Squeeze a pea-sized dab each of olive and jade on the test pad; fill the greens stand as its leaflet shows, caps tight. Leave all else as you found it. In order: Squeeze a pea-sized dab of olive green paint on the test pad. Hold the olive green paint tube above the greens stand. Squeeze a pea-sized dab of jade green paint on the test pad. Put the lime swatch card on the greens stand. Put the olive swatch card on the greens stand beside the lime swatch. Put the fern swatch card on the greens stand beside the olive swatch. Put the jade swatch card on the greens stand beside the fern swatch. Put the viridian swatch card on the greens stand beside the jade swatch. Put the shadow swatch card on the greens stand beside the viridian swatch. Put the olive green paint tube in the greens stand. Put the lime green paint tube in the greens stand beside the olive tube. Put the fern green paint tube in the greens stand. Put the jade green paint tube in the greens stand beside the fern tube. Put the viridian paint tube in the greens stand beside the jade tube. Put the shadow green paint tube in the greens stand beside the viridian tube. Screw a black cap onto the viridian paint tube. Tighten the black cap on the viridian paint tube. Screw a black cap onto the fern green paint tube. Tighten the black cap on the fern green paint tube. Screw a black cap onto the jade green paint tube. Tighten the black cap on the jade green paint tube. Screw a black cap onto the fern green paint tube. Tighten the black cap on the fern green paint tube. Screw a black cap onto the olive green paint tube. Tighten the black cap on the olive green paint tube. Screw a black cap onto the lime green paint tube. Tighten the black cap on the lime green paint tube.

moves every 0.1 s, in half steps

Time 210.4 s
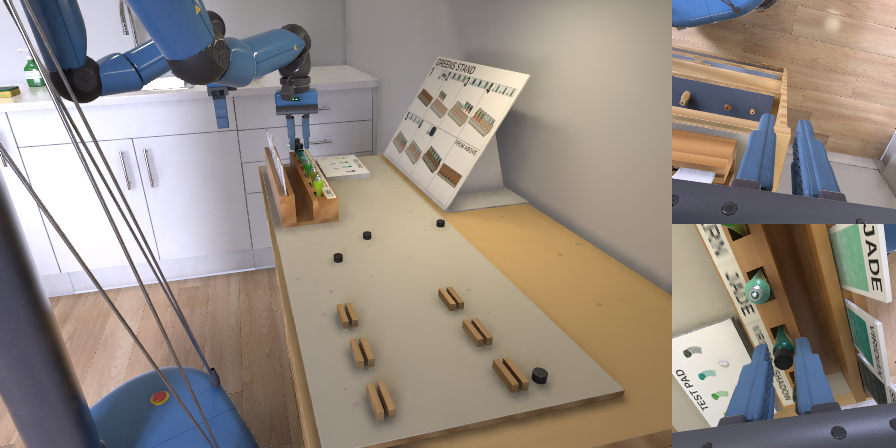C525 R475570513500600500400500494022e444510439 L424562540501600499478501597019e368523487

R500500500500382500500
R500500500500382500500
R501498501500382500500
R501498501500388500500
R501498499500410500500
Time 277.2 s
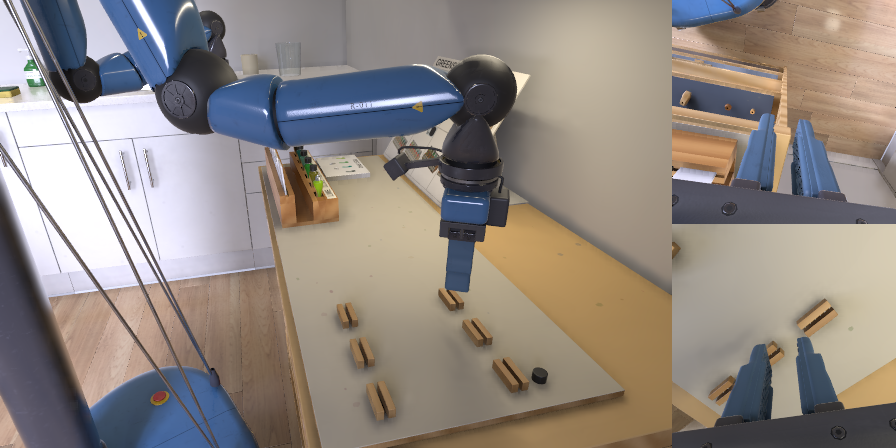C525 R536576372500600501532499595025e460516387 L424562540501600499478501597019e368523487

R566518393497450500500
R558514405499456499500
R546510419499464499500
R532506441499474499500
R517500463499484499500
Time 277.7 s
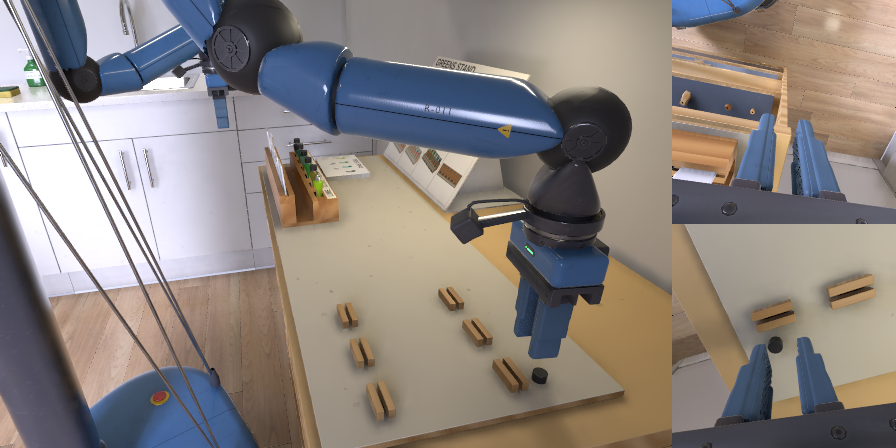C525 R551580347500600501492499600025e479502374 L425562540501600499478501597019e368523487

R509500483499492499500
hold
hold
hold
R500506500
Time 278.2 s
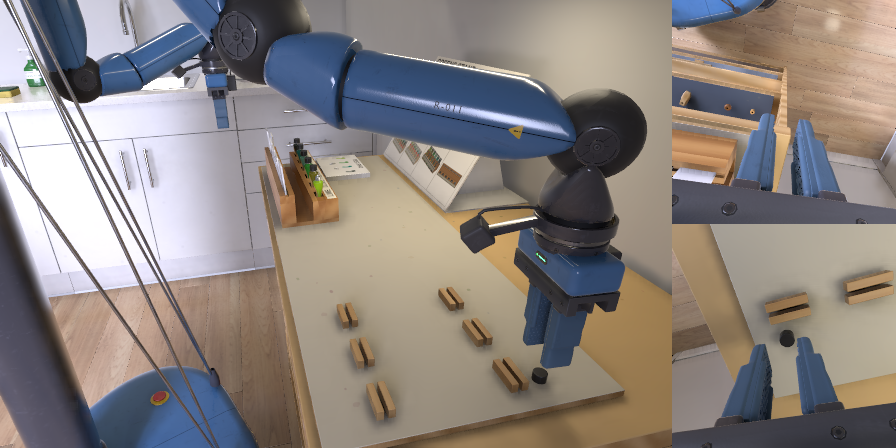C525 R553580344500600500486500599025e481501373 L424562540501600499478501597019e368523487

R499516501
R500528503
R501536504
R500534503
R501526501
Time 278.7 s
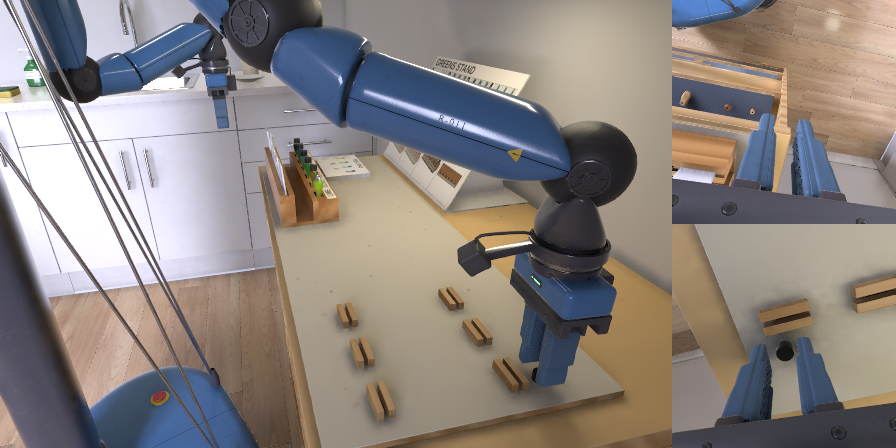C525 R553588344500600500486500599025e484497371 L424562540501600499478501597019e368523487

R500516500
R500506500
hold
hold
R500498500500500500475
hold
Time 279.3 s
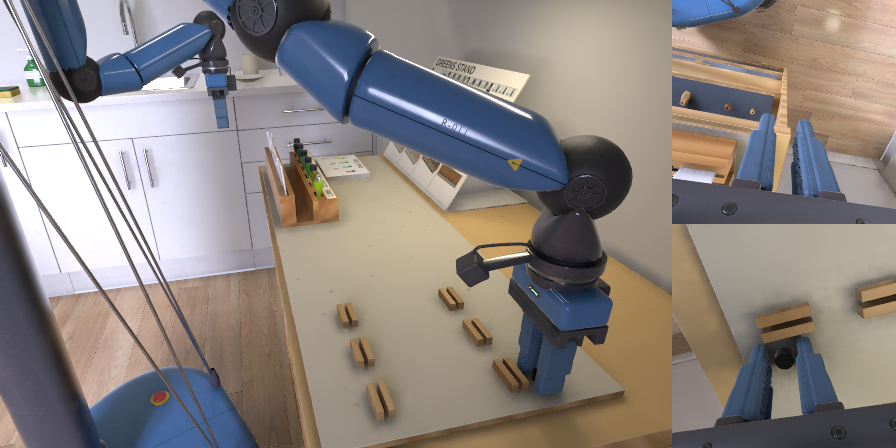C525 R553590344500600500486500599025e486496371 L424562540501600499478501597019e368523487

R500500500
hold
hold
hold
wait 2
R499494501
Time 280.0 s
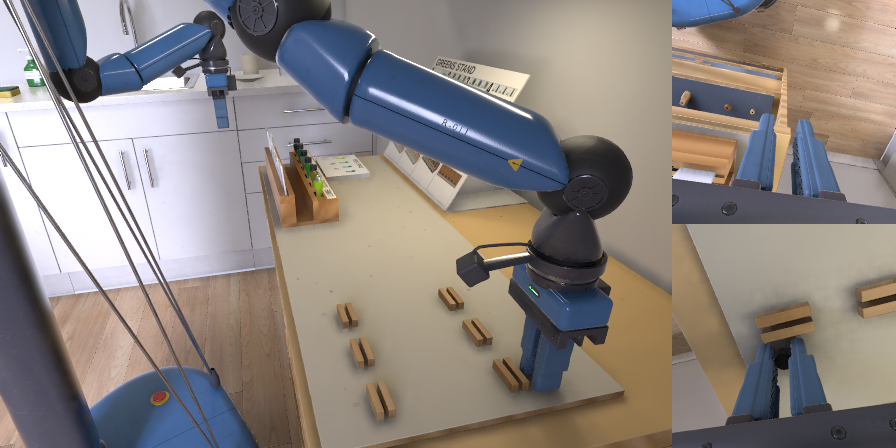C525 R553590344500600500486500599015e486495371 L424562540501600499478501597019e368523487

R497488503500496500500
R491480514500484500500
R483472531500470500500
R468470553500452500500
R458468572500434500500
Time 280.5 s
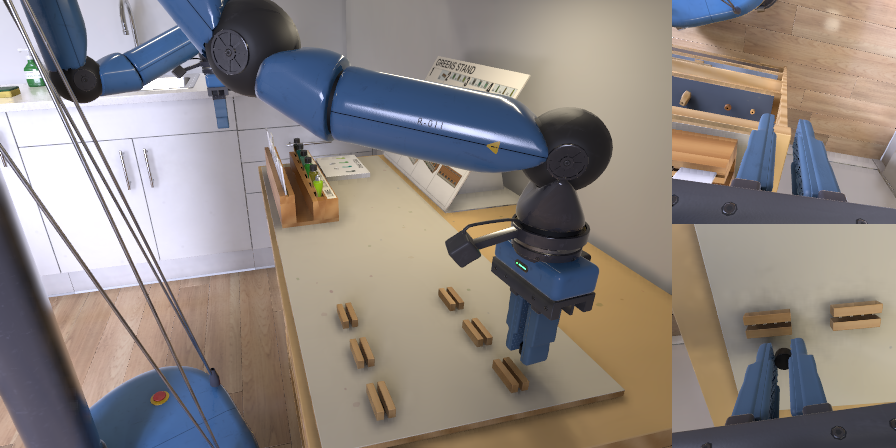C525 R549584351500600500465500594015e476506377 L425562540501600499478501597019e368523487

R448470590500418500500
R442472601500408500500
R438476608500402503500
R438478611500402503500
R438480611501402501500
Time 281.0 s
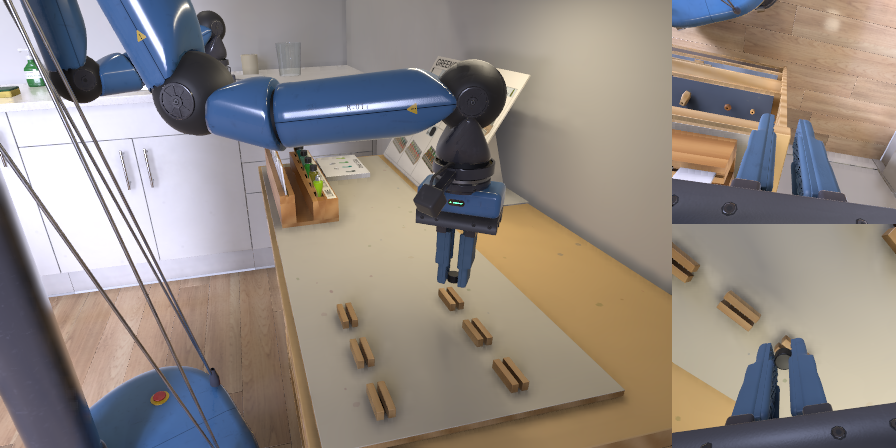C525 R535577375500600499410501543015e454518391 L424562540501600499478501597019e368523487

R436482610501400501500
R435482611501400501500
R436482612501400501500
R438482611501400501500
R438482611501402501500
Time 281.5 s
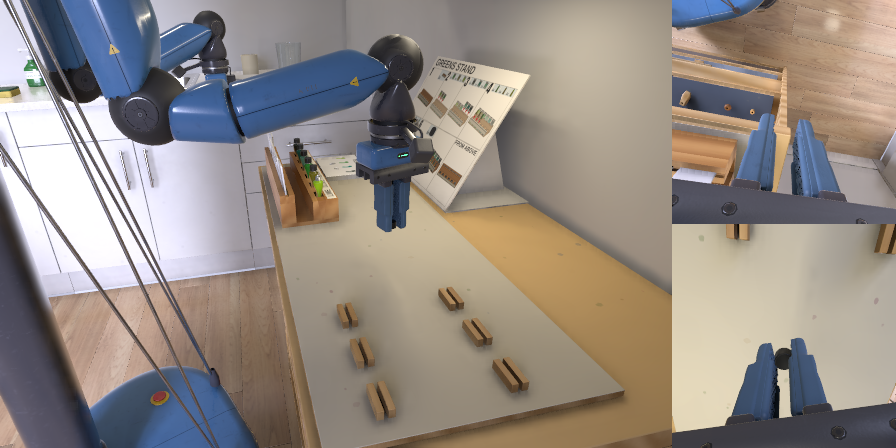C525 R517571408500600499416500445015e438522397 L424562540501600499478501597019e368523487

R438482611501402501500
R438482611501400501500
R438482611501400501500
R438482611501402501500
R439482607501406501500
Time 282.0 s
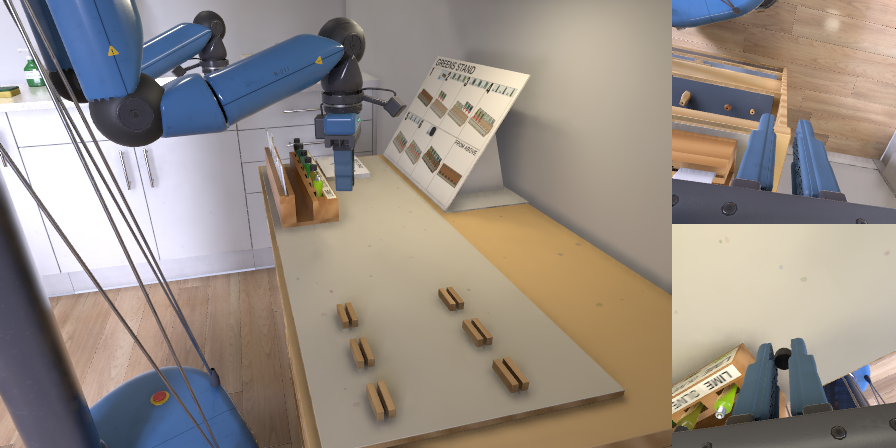C525 R500566438500600499494499400015e432523399 L424562540501600499478501597019e368523487

R445484601501410501500
R455490583501426501500
R467496560501446501500
R480500537501468501500
R490502518501484501500
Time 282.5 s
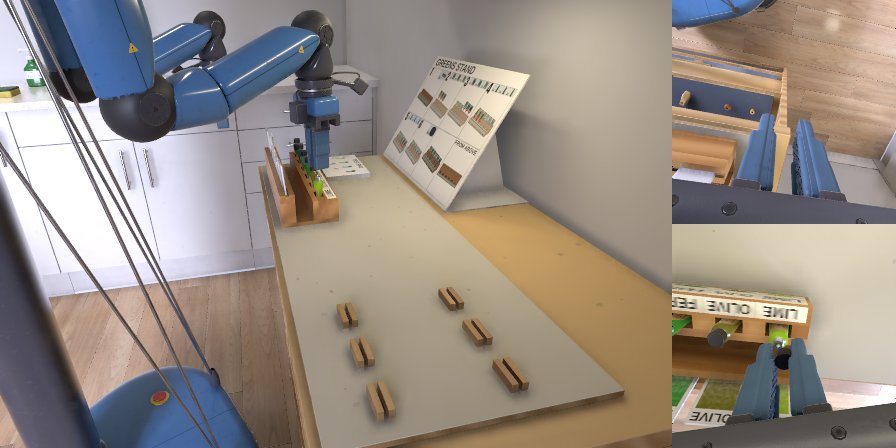C525 R489564458500600499551499414015e433523403 L424562540501600499478501597019e368523487

hold
hold
hold
R500506500
R500514500
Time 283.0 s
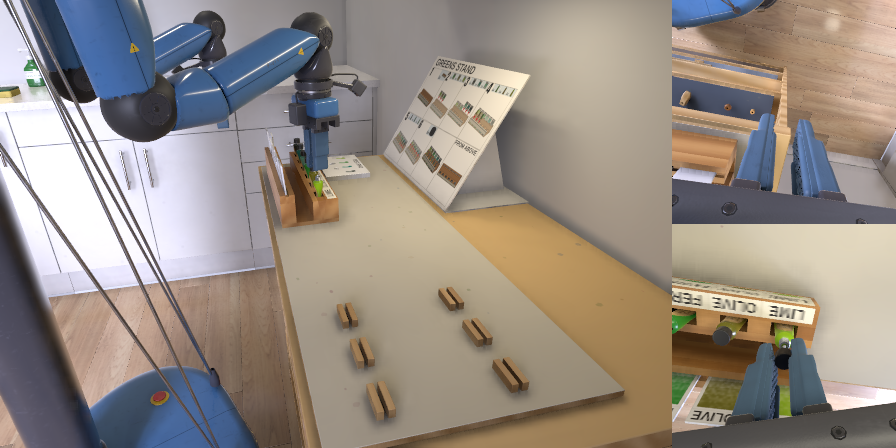C525 R488565458500600500553500415015e433523403 L424562540501600499478501597019e368523487

R501520499
R503522500
R500520500
R500516500501500499500
R500510500
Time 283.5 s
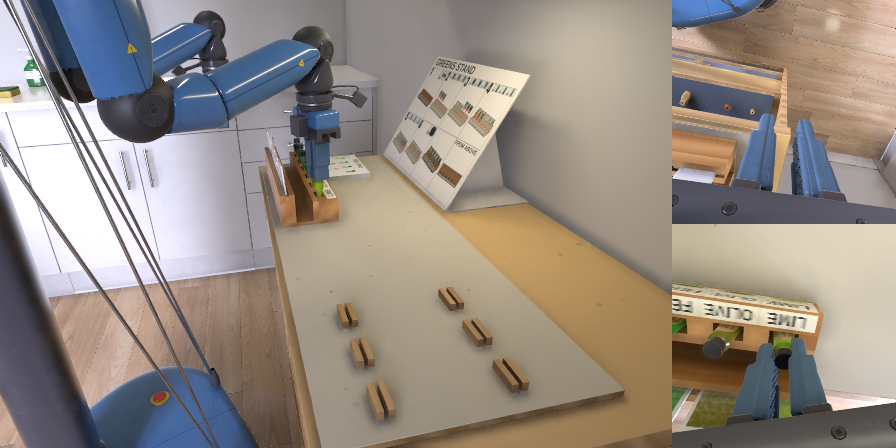C525 R489570458500600500553500415015e433523402 L424562540501600499478501597019e368523487

hold
hold
hold
R500504500500528500500
R500504500500558500500
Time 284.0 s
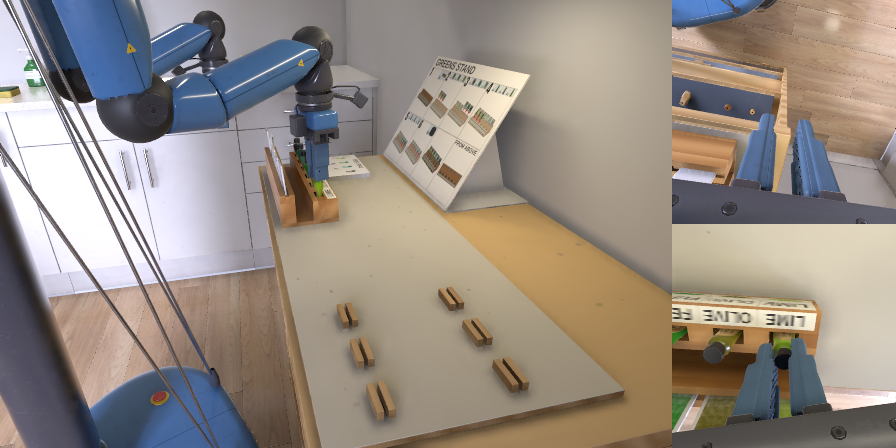C525 R489570458500600500546500411015e433523402 L424562540501600499478501597019e368523487

R500504500500586500500
R500504500500608500500
R500506500500616500500
R499506499500618500500
R499504499500620500500
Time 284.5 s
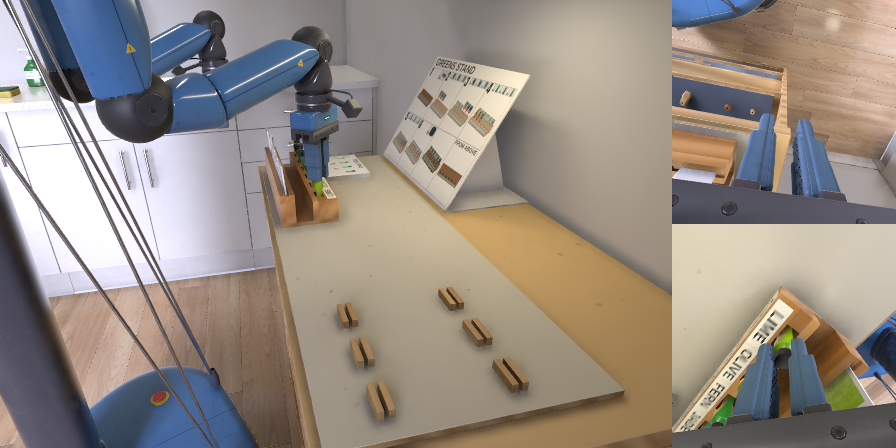C525 R488570458501600500443500418015e433523402 L424562540501600499478501597019e368523487

R500506500501620501500
R500506500501618501500
R500504500500620500500
R499506501500620500500
R499506501500618500500
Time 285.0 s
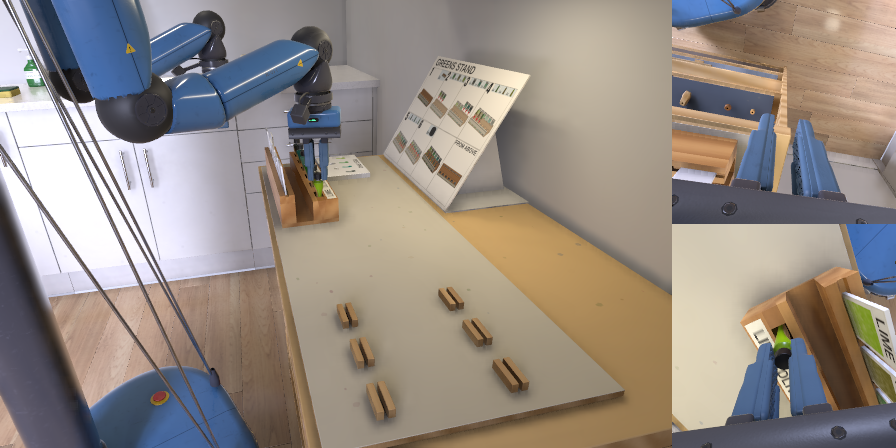C525 R488570458501600500401501515015e432523402 L424562540501600499478501597019e368523487

R500506500501618501500
R500506500501620501500
R500506500500620500500
R499506501500618500500
R499506501501618501500
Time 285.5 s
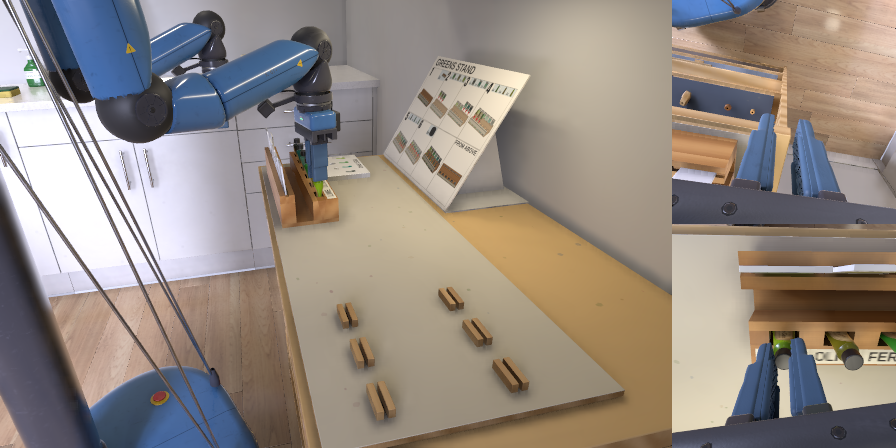C525 R488570458501600500470500595015e432523402 L424562540501600499478501597019e368523487

R500506500501620501500
R500506500500620500500
R501506501500620500500
R501506501500620500500
R500506500501618501500
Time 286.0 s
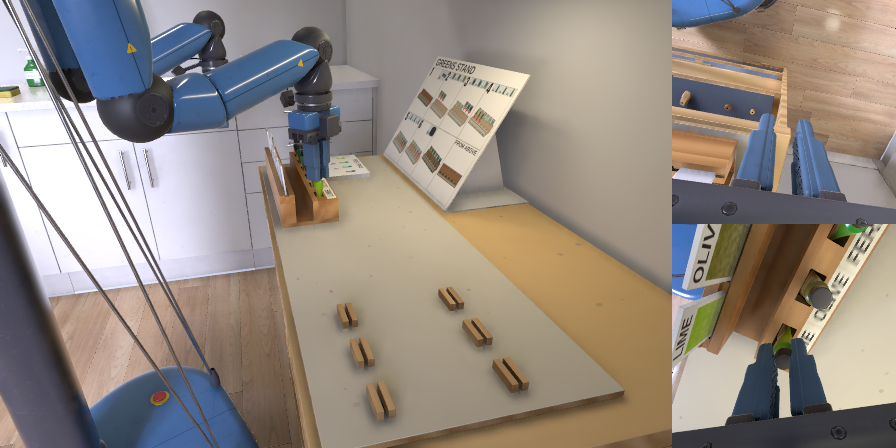C525 R488570459500600500573500569015e433523402 L424562540501600499478501597019e368523487

R500506500501618501500
R501506499500620500500
R501506499500620500500
R500506500500616500500
R500506500500594500500
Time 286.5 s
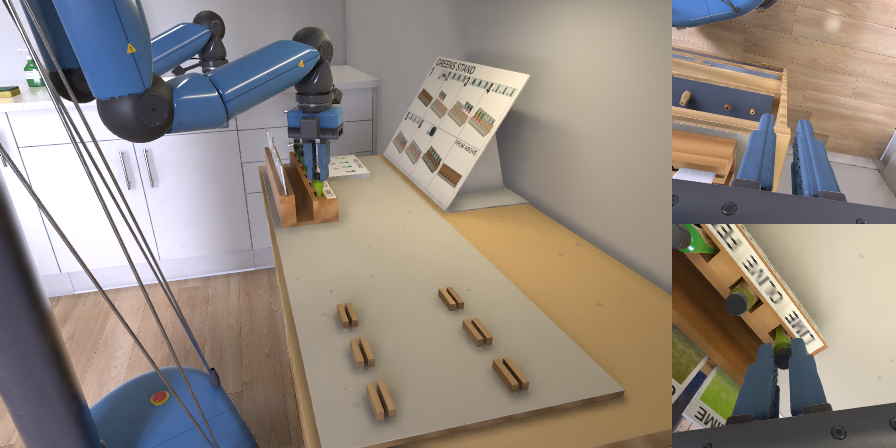C525 R488570459500600500595500468015e433523402 L424562540501600499478501597019e368523487

R501506499500568500514
R501504499500538500507
hold
R500504500
R500500500500496500500
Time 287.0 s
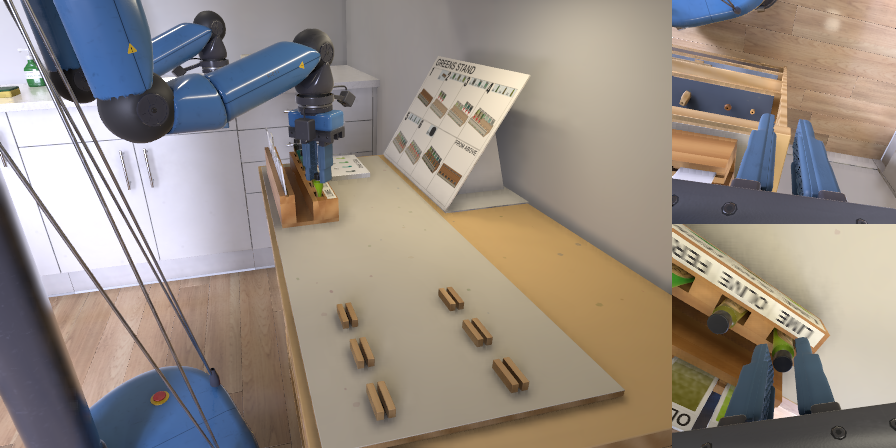C525 R489571458500600500585500447022e433523402 L425562540501600499478501597019e368523487

R500500500500476500500
R499498501500450500500
R499498501500418500500
R500498500500394500500
R500500500500384500500
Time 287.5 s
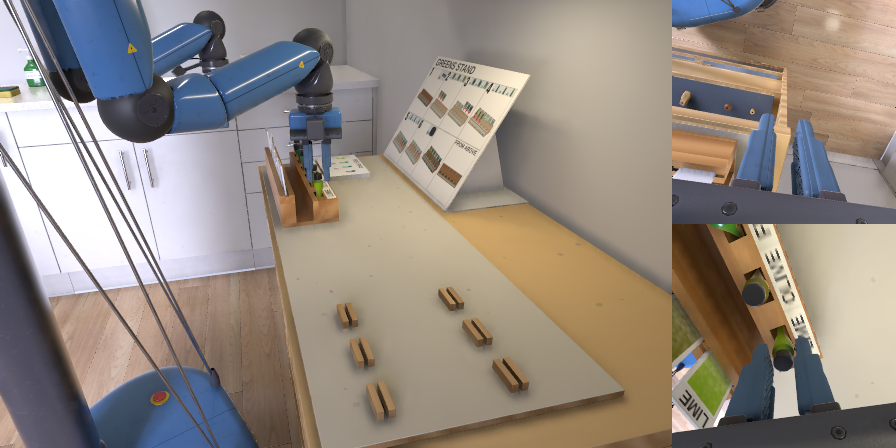C525 R489571459500600500599500514022e433523402 L424562540501600499478501597019e368523487

R500500500500382500500
R499500499500382500500
R499498499500382500500
R500498500500382500500
R500500500500382500500
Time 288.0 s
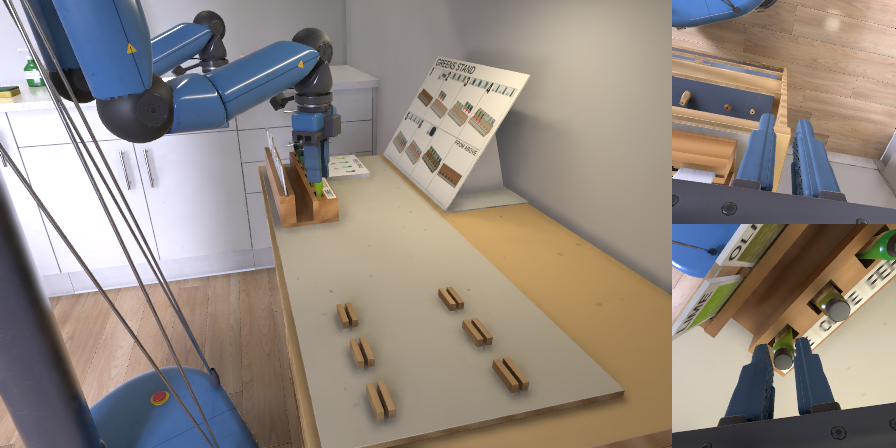C525 R488571459500600500530500595022e433523402 L424562540501600499478501597019e368523487

R500500500500382500500
R499500499500382500500
R499500499500382500500
R500498500500384500500
R500498500500384500500
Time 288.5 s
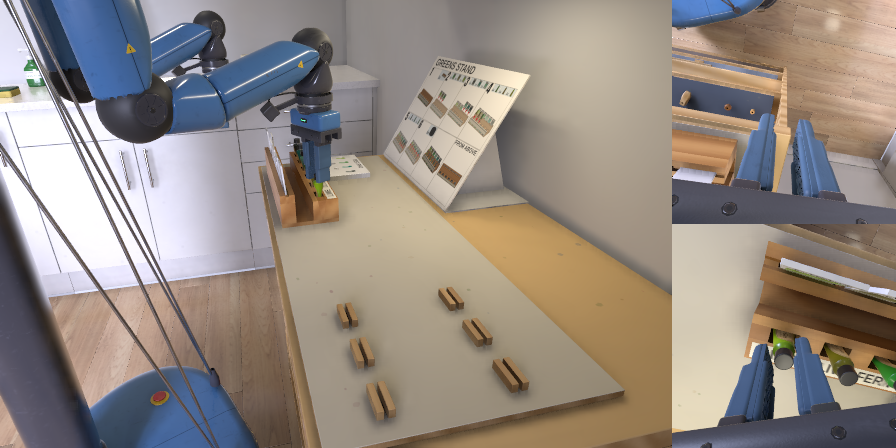C525 R488570458500600500428500569022e432523402 L424562540501600499478501597019e368523487

R500500500500382500500
R500500500500382500500
R500498500499382499500
R501498499499382499500
R500500500500382500500
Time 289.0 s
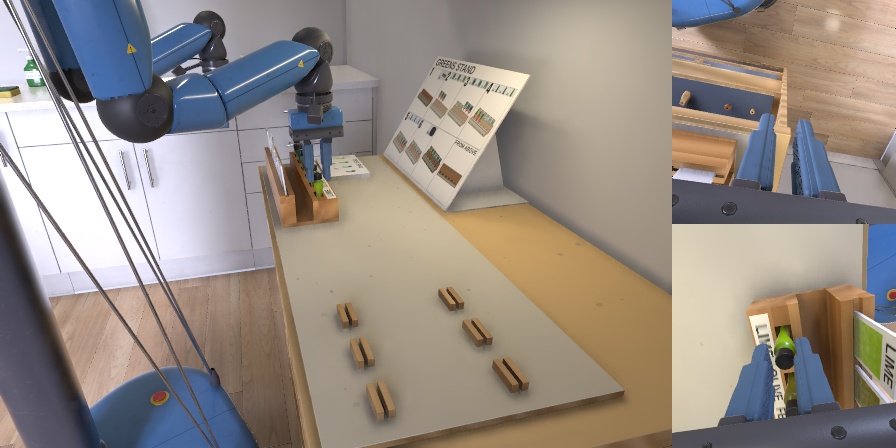C525 R489570458500600500406500466022e432523402 L424562540501600499478501597019e368523487

R500500500500382500500
R500498500500386500500
R500498500500410500500
R500500500500440500478
R500500500500468500500
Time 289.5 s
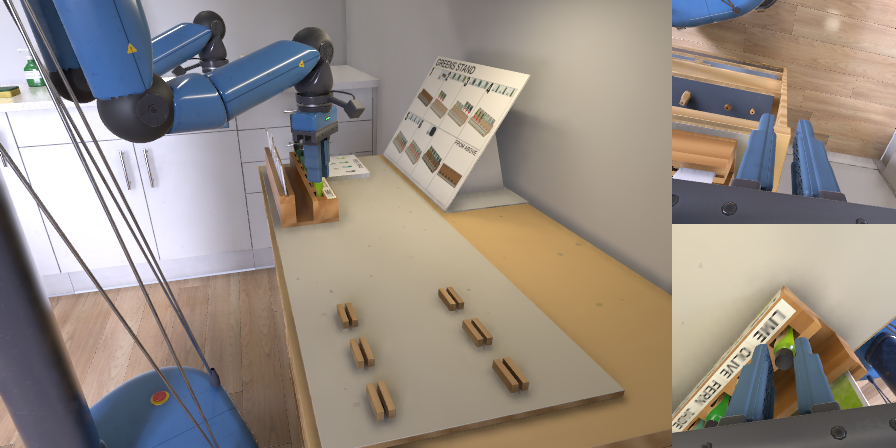C525 R489570458500600500461500408022e433523402 L424562540501600499478501597019e368523487

hold
hold
hold
hold
R500500500500504500500
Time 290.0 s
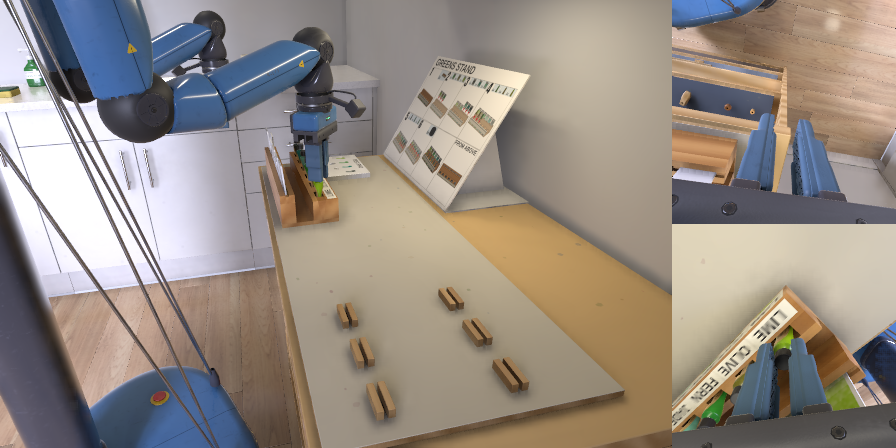C525 R489570458500600500462500407015e433523402 L424562540501600499478501597019e368523487

R499500499500526500500
R499500499500552500500
R500500500500582500500
R500500500500604500500
R500500500500614500500
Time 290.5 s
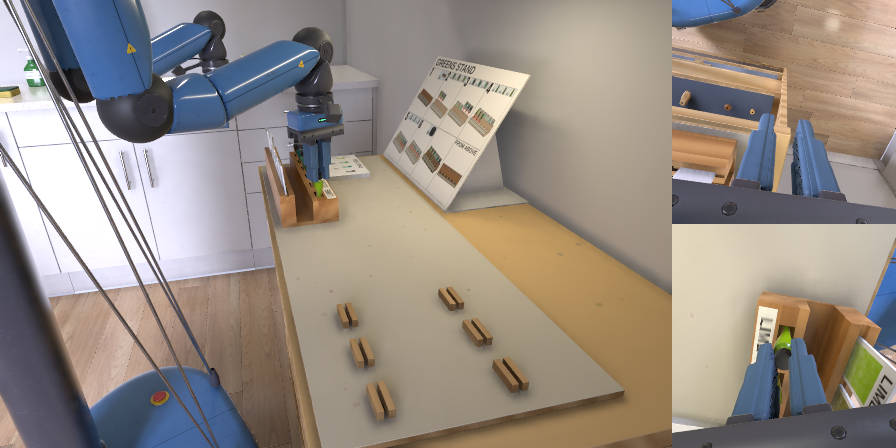C525 R488570458500600500412500453015e433523402 L424562540501600499478501597019e368523487

R500500500500618500500
R500500500500618500500
R500500500500618500500
R499500501500618500500
R499500501500618500500
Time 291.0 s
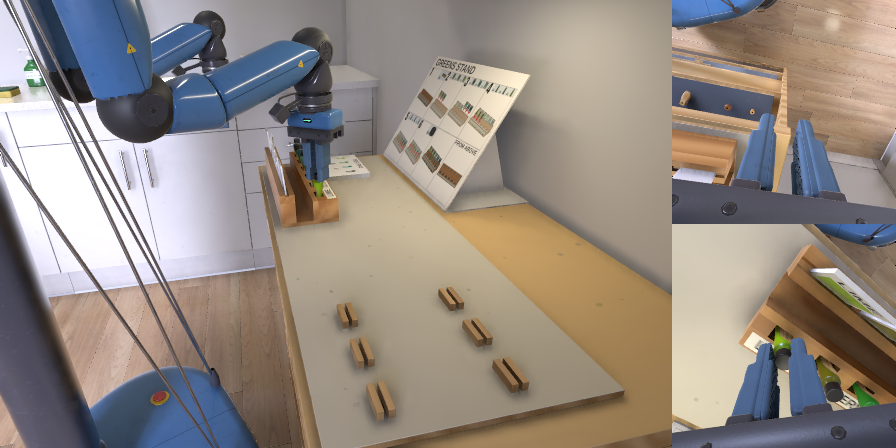C525 R488570458500600500419500559015e432523402 L424562540501600499478501597019e368523487

R500500500500618500500
R500500500500618500500
R500500500500618500500
R501500501500618500500
R501500501501618499500
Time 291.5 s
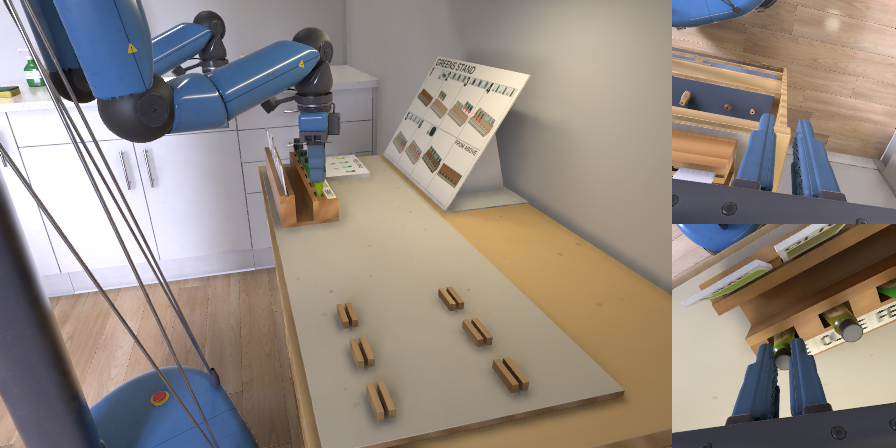C525 R488571459500600500518500598015e433523402 L424562540501600499478501597019e368523487

R500500500501618499500
R500500500500616500500
R501500501500618500500
R503500500500618500500
R501500499501618499500
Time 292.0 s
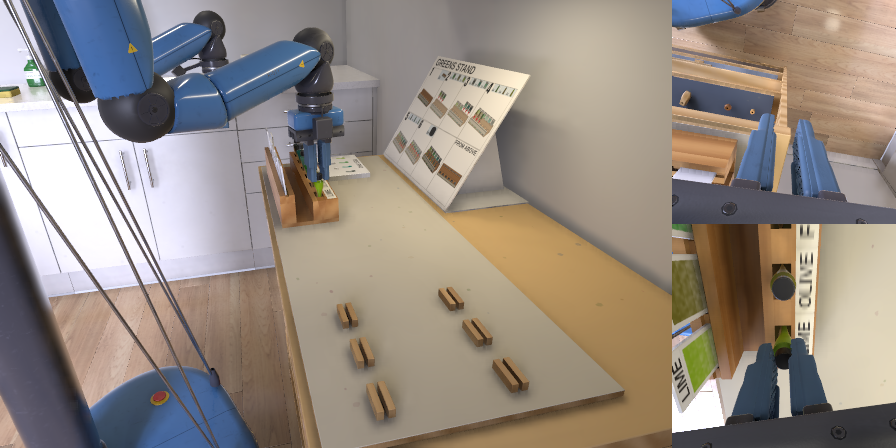C525 R489571458500600500596500528016e433523403 L424562540501600499478501597019e368523487

R500500500501618499500
R500500500500614500500
R501500501500590500500
R501500501500562500500
R501500499499534499500
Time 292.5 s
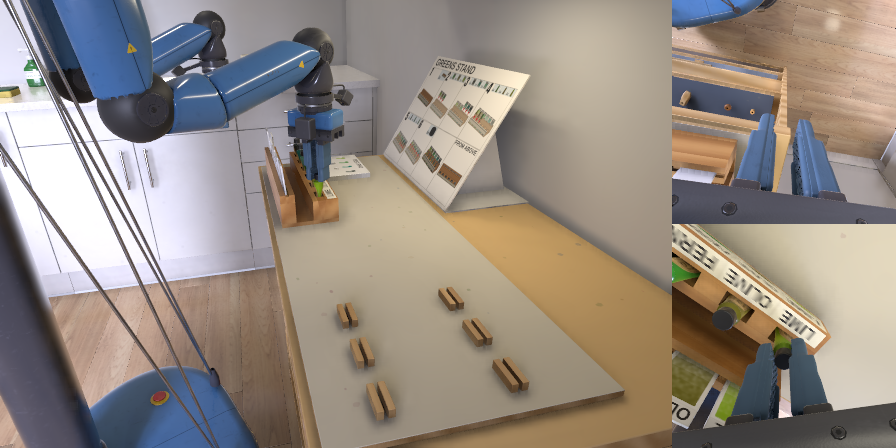C525 R489571459500600500586500449015e433523402 L424562540501600499478501597019e368523487

hold
R500500500500502500500
R500500500
R501500499500500500514
R501500499500500500510
R500500500
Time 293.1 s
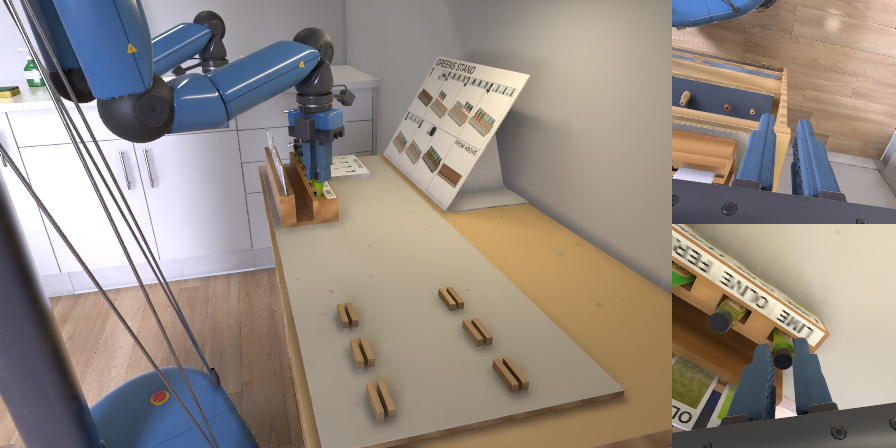C525 R489571458500600500585500447027e433523402 L424562540501600499478501597019e368523487

hold
hold
hold
hold
hold
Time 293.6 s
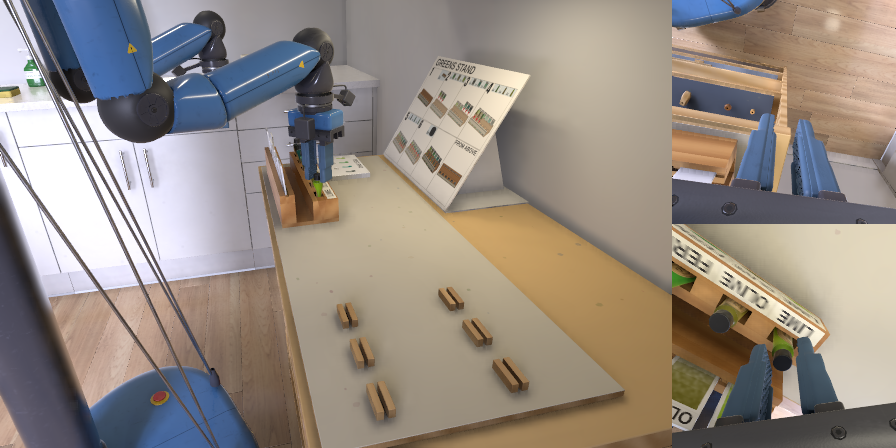C525 R489571458500600500585500447025e433523402 L424562540501600499478501597019e368523487

hold
hold
R500500500500476500500
R500500500500446500500
R500500500500416500500
R500500500500394500500
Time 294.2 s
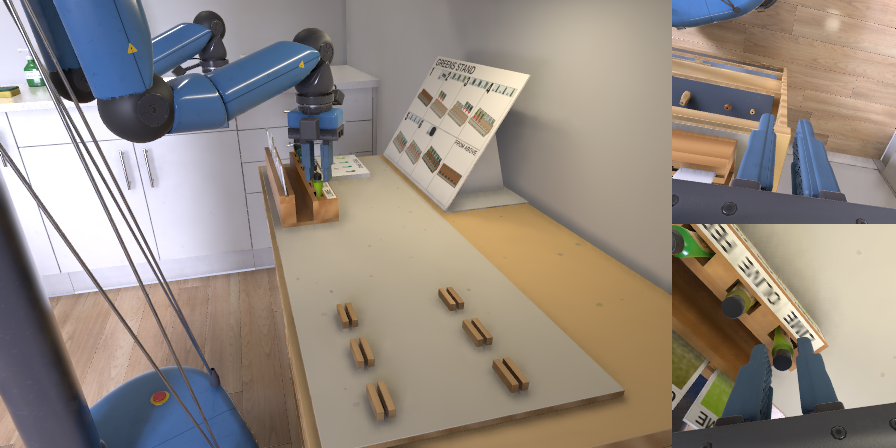C525 R489571459500600500598500482025e433523402 L424562540501600499478501597019e368523487

R500498500500386500500
R500498500500382500500
R499500501500382500500
R497500500500382500500
R499500499500382500500
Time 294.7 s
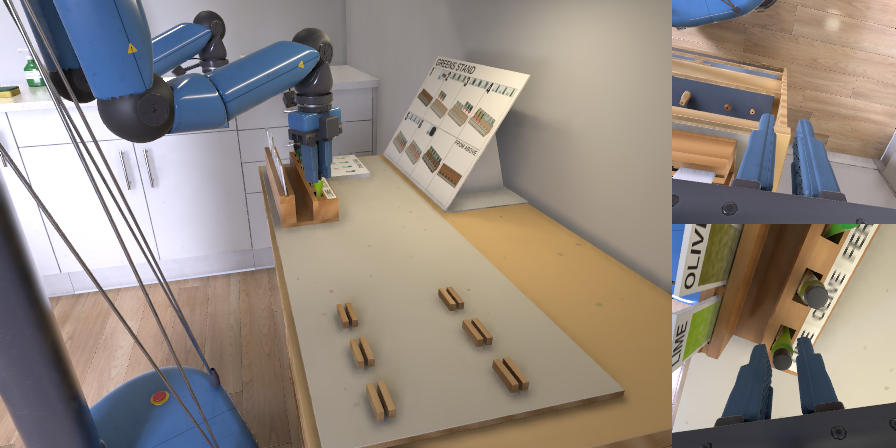C525 R488571459500600500560500580025e433523402 L424562540501600499478501597019e368523487

R500500500500382500500
R500500500500384500500
R499498499500382500500
R500498497500382500500
R500500500500382500500
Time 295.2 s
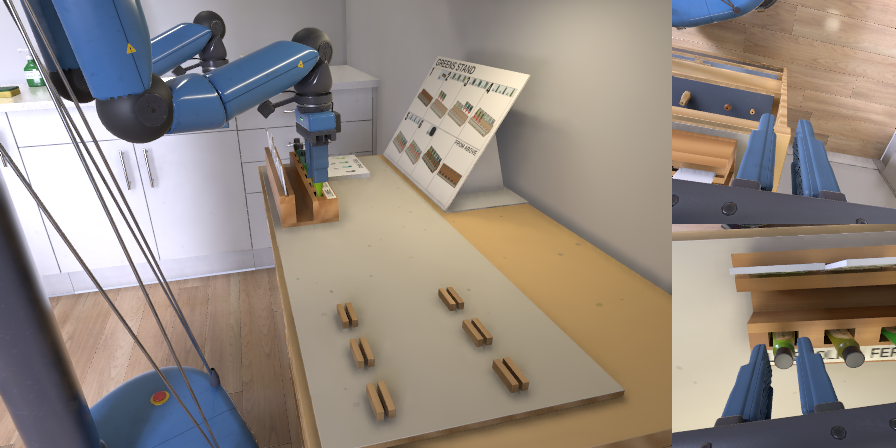C525 R488571458500600500455500589025e432523402 L424562540501600499478501597019e368523487

R500500500500384500500
R500500500500390500500
R500500500500416500500
R500500500500448500475
R499498499499476499500
